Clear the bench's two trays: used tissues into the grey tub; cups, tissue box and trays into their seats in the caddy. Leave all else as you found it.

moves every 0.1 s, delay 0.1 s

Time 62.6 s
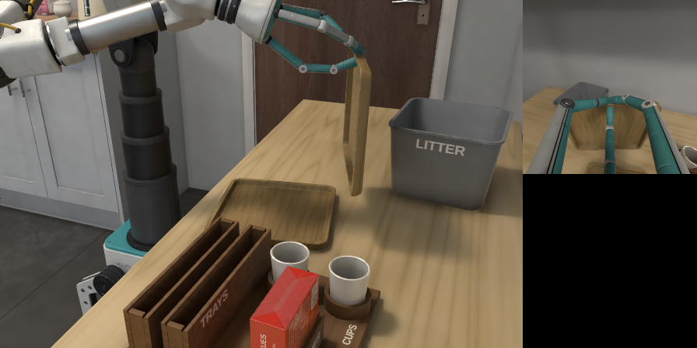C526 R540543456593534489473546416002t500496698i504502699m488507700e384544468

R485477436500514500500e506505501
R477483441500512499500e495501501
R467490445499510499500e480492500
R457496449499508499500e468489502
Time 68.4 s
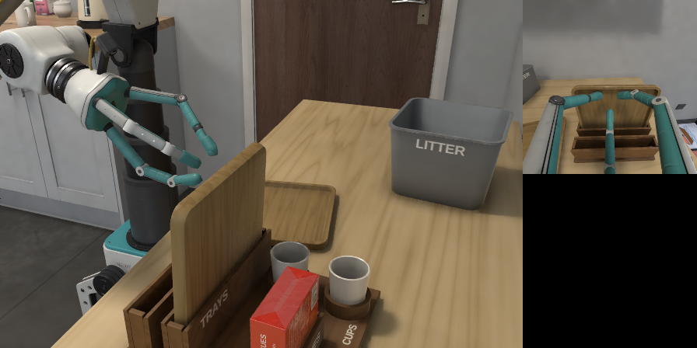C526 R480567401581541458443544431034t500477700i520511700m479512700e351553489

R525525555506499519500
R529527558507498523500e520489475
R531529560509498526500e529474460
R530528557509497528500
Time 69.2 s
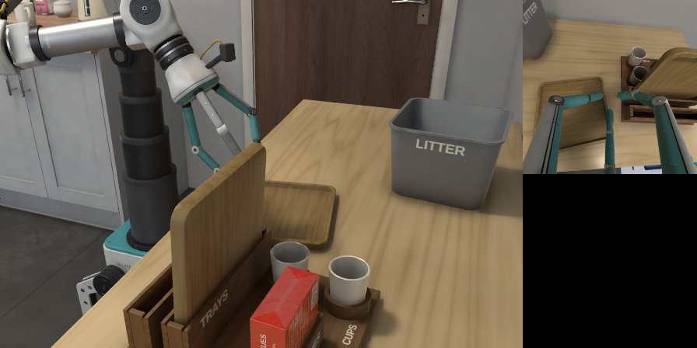C526 R496587436550581471429520433034t500477700i520511700m479512700e369540470

R517513517507499517500e548500487
R523513517507498517500e559520497
R529512517508497518500
R533512517508496519500
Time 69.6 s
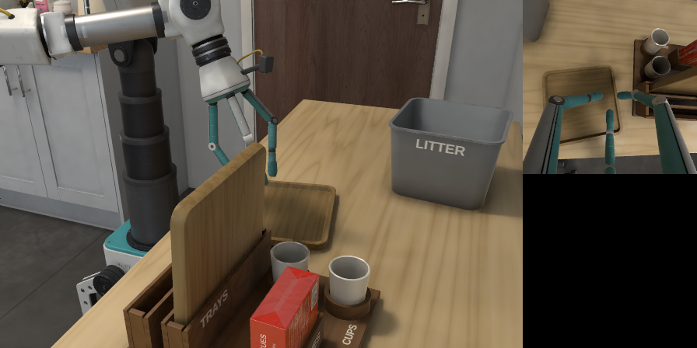C526 R501593442532592478426510433034t500477700i520511700m479512700e387537464

R539514515509496521500
R546515513510496523500
R551516512511496524500e606494522
R548514511510496522500e600479523
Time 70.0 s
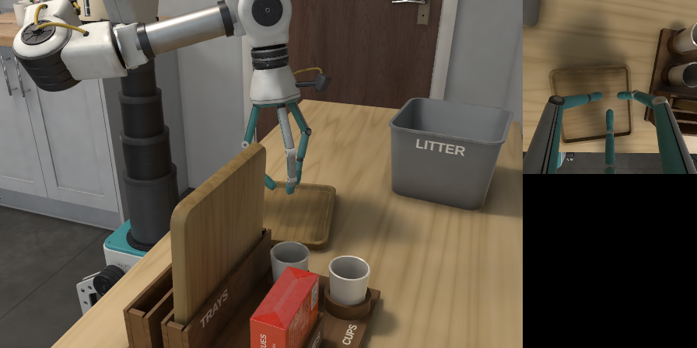C526 R513599448508599491428499431034t500477700i520511700m479512700e418545468

R542512508508497520500e591468526
R534510506506498516500e581466530
R526507504504498512500e568469531
R520507503503498509500e562471537
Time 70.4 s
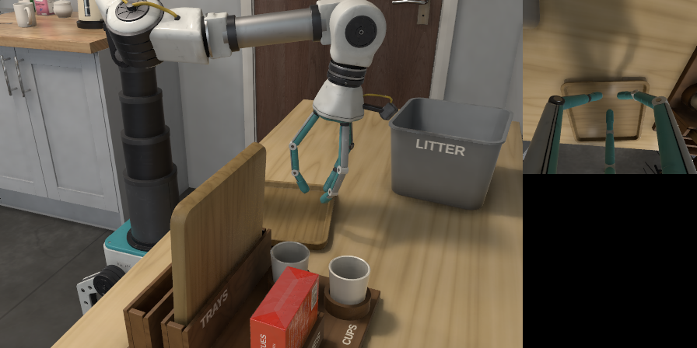C526 R527605452481598503433489427034t500477700i520511700m479512700e452536478

R515504502502499507500e558471542
hold
R503497501
hold
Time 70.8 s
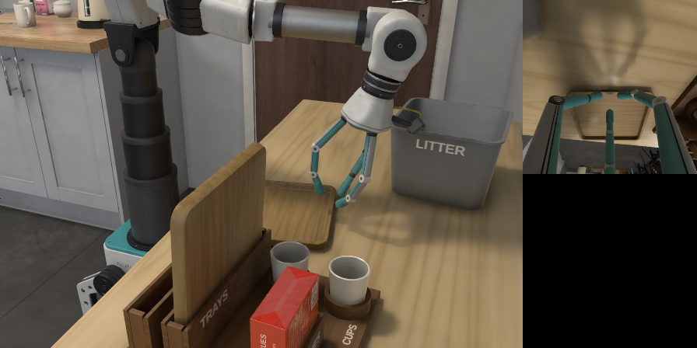C526 R534607453471596506435486425034t500477700i520511700m479512700e472526490

R497498501500500500500
hold
hold
hold
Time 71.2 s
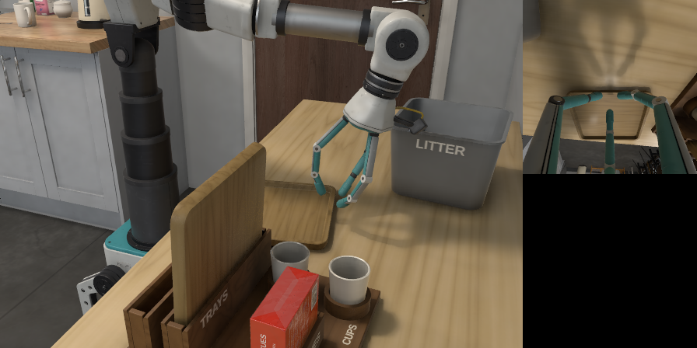C526 R534607452471596506435485425034t500477700i520511700m479512700e473525492

R497504503
R496511503
R496519503
R497521503499500499500
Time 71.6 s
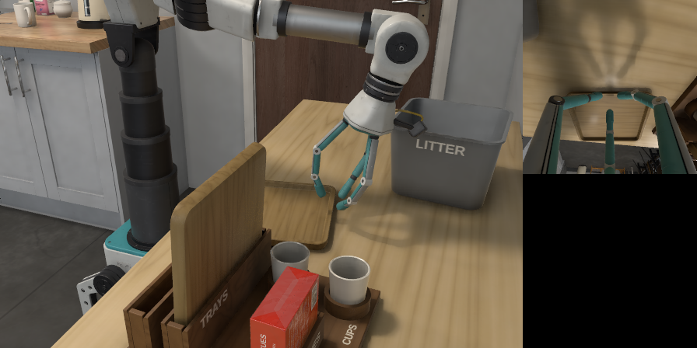C526 R534610453471596506435486425034t500477700i520511700m479512700e475526495

R500516505499499498500e510497509
R498512504499499499500t500501500i499500500m501500500e500493498
R494507502t500506500i495497500m505497500e500491495
R492504501500501500500e502495500
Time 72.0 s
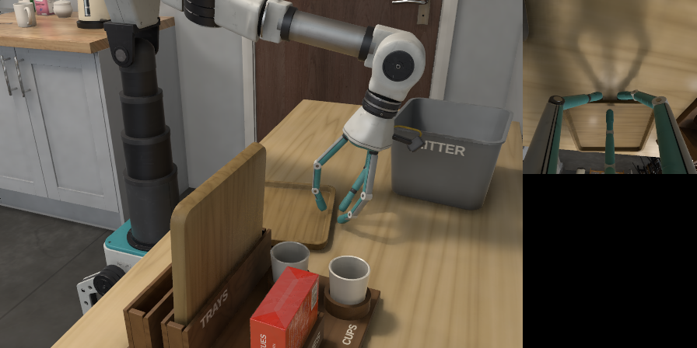C526 R534616453472596506436486425034t500477700i520511700m479512700e477525497

R494501502t500506500i495497500m505497500e504498504
R496499503t500505500i495497500m505497500
Rt500505500i495497500m505497500
Rt500505500i495497500m501500500
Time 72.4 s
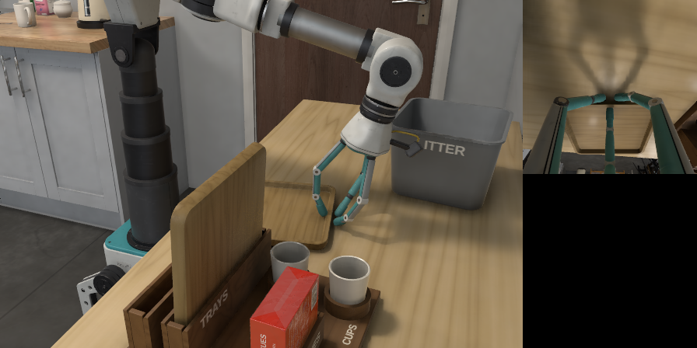C526 R533617452472596506435486425019t500485700i513508700m485509700e478523497

Rt500505500i495497500m500500499
Rt500505500i495497500
Rt500505500i495497500
Rt500505500i495497500
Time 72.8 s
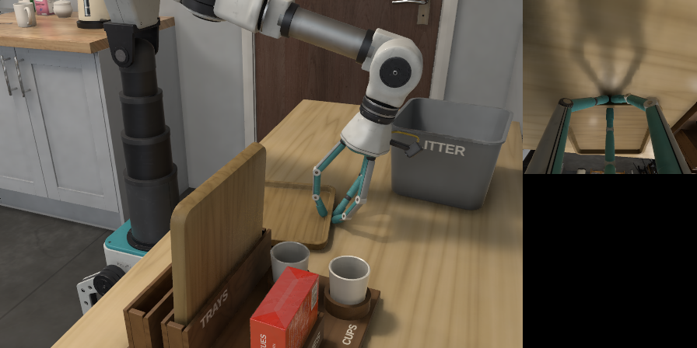C526 R533618452472596506435486425010t500492700i507504700m484509700e478523497

Rt500503499i496498498m504497499
Rt500507496i491494495m510494496
Rt500509495i488492493m514492495
Rt500510496i487491494m514492495
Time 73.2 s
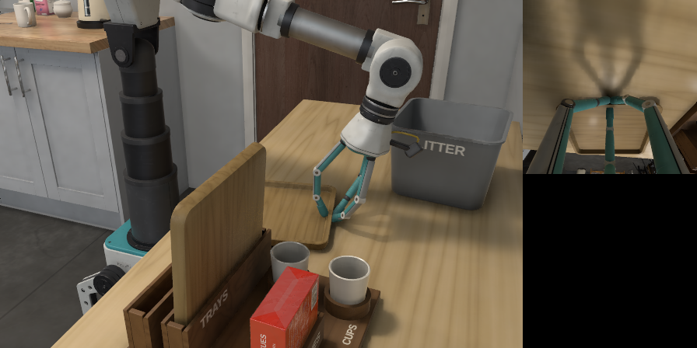C526 R533618452472596506435486425004t500495699i504503699m487508699e478523497

Rt500507497i490493495m511494496
Ri489493495
Rt500508497
R497496503m511494496e494500495
R498492502499500497500i488493494m512493496e479495469
R496487502499500495500t500509497i488492494e462489451
R494483502499500493500i487492494
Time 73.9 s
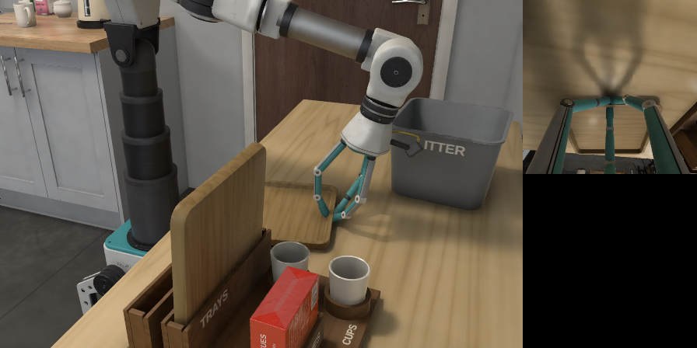C526 R534617453472596505435486425003t500495698i504503699m487507699e476522494

R493480503498500491500t500511496i485491493m515492494
R496472504498500487500
R496464504497500482500
R495454504496500476500
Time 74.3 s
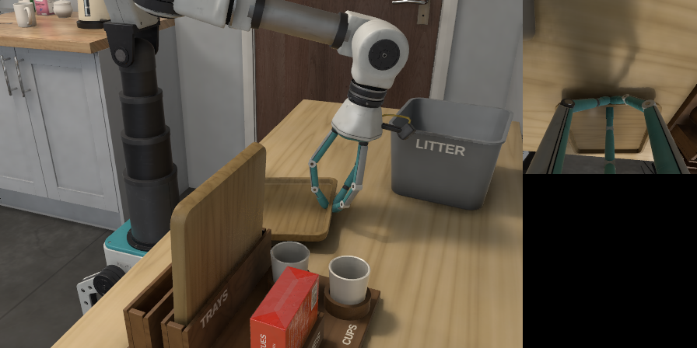C526 R533611452483599503434491425003t500495698i504503699m488507699e458517474

R495446504494500471500e421479459
R497442504494500468500e420481467
R499443504494500467500t500511496
R502448503494499466500
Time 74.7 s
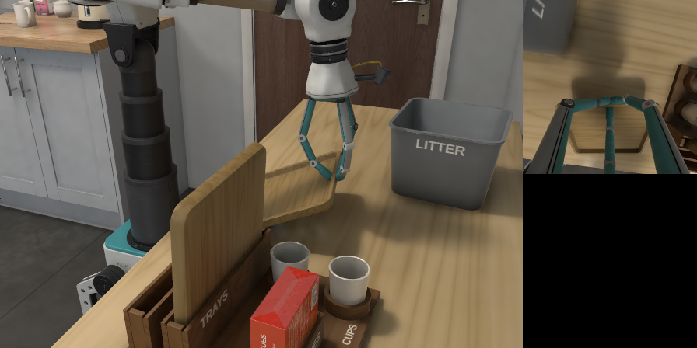C526 R534594452516599495434507426003t500496698i504503699m488507699e431509459

R505452502493499465500
R508458501493499465500
R510463501493500467500
R508474501495499474500
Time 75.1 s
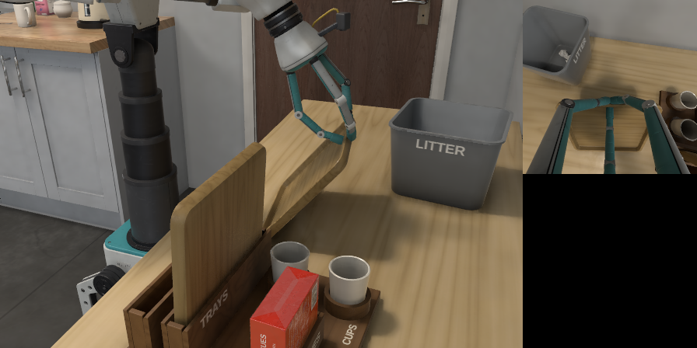C526 R538576451556582487442528424003t500496698i504503699m488507699e407508455

R505482502497499482500
R504488503498499487500e483516503
R503490503498499489500e485526505
R502491502498500489500i485490492e486533507
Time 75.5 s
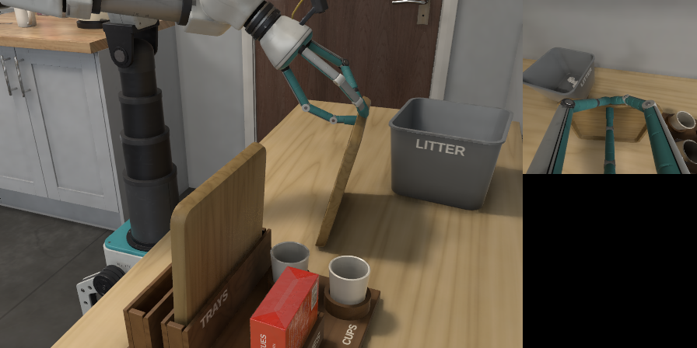C526 R542567451575564484451538422003t500496698i504503699m487507699e397511455

R501489499497500489500e485532508
R497486500497500489500e482533510
R493482500497500488500e478533512
R488479501497501487500e474531514
